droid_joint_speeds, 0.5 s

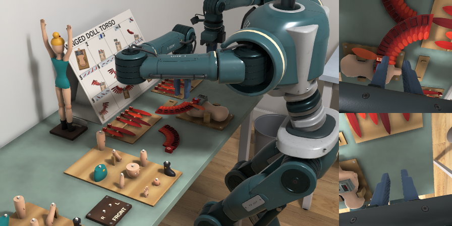R joints 81 55 -80 132 87 -95 76, 334 -187 139, 0 0 -100, 0 -100 0, 22. L joints 87 29 -93 123 -94 87 -1, 329 59 113, 0 -1 -100, 100 -9 0, 26. Torso joints 313. Base. Camera -338 1396 909, 41 -76 -50, -88 -47 1

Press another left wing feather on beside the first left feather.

[0.01, 0.00, 0.00, 0.00, 0.01, 0.00, 0.00, 0.80, 0.03, 0.01, -0.02, -0.72, 0.08, -0.04, -0.66, 0.77, -0.003, 0.000, 0.000, 0.000]
